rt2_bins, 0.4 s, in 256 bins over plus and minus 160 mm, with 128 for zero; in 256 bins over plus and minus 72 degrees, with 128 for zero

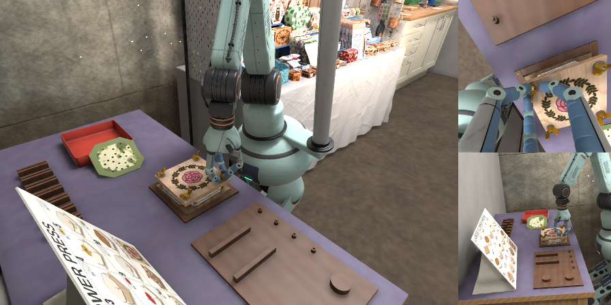R 270 155 69, 1 0 -100, 63 -78 1, 20, tips 0 -14 145, 16 9 146, -22 -1 146. Base. Camera 690 650 560, -56 -62 -54, -75 66 1

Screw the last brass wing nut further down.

0 130 128 141 128 128 215 228 128 125 129 128 128 128 130 132 129 128 128 128
